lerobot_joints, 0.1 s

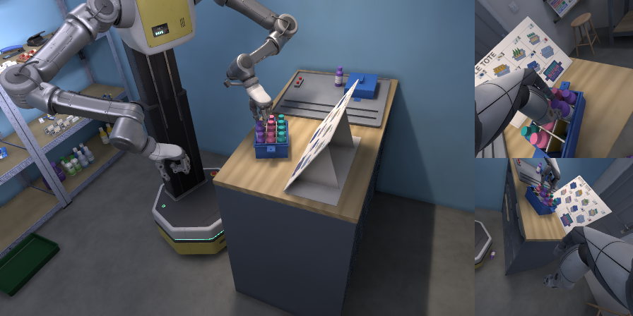R joints 35 71 -55 108 94 -43 -40, 550 -327 980, 0 0 -100, 34 94 0, 31, tips 13 18 134, 16 83 135, 7 47 80, -11 44 71. L joints 40 43 -81 121 7 -80 93, 514 96 954, 0 -3 -100, -100 3 0, 7, tips 16 -35 134, 17 -67 135, 7 -49 67, -12 -46 60. Torso joints 913. Base. Camera 1369 -678 1700, -63 47 -62, 66 75 -11
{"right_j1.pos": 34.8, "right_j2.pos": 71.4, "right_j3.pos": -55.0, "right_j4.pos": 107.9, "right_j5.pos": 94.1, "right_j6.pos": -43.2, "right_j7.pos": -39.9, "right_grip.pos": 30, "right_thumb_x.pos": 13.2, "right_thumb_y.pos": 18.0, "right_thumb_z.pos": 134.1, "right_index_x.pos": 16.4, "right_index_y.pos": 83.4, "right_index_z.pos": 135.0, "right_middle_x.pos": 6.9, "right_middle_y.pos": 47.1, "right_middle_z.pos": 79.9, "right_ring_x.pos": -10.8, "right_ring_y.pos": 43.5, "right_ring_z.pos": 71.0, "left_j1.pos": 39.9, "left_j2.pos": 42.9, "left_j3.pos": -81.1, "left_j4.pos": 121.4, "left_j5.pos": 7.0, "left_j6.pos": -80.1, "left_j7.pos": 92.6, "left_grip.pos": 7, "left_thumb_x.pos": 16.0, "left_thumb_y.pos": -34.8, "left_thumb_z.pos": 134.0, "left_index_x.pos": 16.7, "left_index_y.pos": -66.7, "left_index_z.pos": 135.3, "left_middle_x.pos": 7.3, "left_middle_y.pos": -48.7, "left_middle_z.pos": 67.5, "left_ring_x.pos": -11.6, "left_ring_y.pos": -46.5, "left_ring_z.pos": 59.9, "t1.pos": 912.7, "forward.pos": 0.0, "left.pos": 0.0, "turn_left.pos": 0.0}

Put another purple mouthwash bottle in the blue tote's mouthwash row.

{"right_j1.pos": 34.8, "right_j2.pos": 71.4, "right_j3.pos": -55.0, "right_j4.pos": 107.9, "right_j5.pos": 94.2, "right_j6.pos": -43.2, "right_j7.pos": -39.9, "right_grip.pos": 30, "right_thumb_x.pos": 13.0, "right_thumb_y.pos": 17.9, "right_thumb_z.pos": 134.1, "right_index_x.pos": 16.5, "right_index_y.pos": 83.4, "right_index_z.pos": 135.0, "right_middle_x.pos": 6.9, "right_middle_y.pos": 47.2, "right_middle_z.pos": 79.6, "right_ring_x.pos": -10.8, "right_ring_y.pos": 43.9, "right_ring_z.pos": 70.8, "left_j1.pos": 39.0, "left_j2.pos": 42.3, "left_j3.pos": -82.6, "left_j4.pos": 118.5, "left_j5.pos": 5.0, "left_j6.pos": -77.5, "left_j7.pos": 93.7, "left_grip.pos": 0, "left_thumb_x.pos": 16.0, "left_thumb_y.pos": -59.8, "left_thumb_z.pos": 124.0, "left_index_x.pos": 21.0, "left_index_y.pos": -41.0, "left_index_z.pos": 124.7, "left_middle_x.pos": 7.2, "left_middle_y.pos": -48.5, "left_middle_z.pos": 68.1, "left_ring_x.pos": -11.6, "left_ring_y.pos": -46.0, "left_ring_z.pos": 60.4, "t1.pos": 912.5, "forward.pos": -0.1, "left.pos": 0.0, "turn_left.pos": 0.0}
